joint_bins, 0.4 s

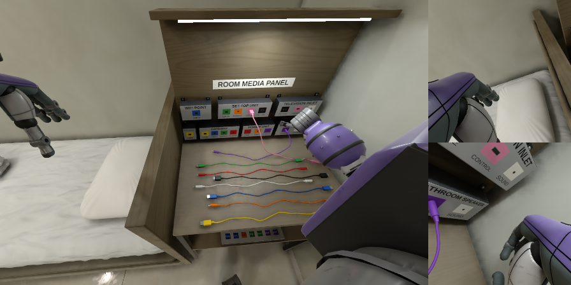R joints 13 52 12 94 1 -91 61, 339 -636 913, -22 -27 -94, 28 -94 20, 10, tips 18 29 106, 17 65 108, 6 43 74, -10 41 66. L joints 98 45 -50 122 63 -107 61, 468 152 1187, 0 0 -100, -100 0 0, 96, tips 15 12 123, 21 -106 124, 4 -106 125, -13 -107 122. Torso joints 484. Base. Head -27 46. Camera 130 -36 1376, 62 -31 -72, -45 -89 0

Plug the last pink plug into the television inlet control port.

135 131 93 99 123 148 99 27 128 128 128 128 128 128 128 128 128 128 128 128 128 128 128 128 128 128 128 255 128 128 128 128 128 128 128 128 128 128 128 128 128 128 128 128 128 128
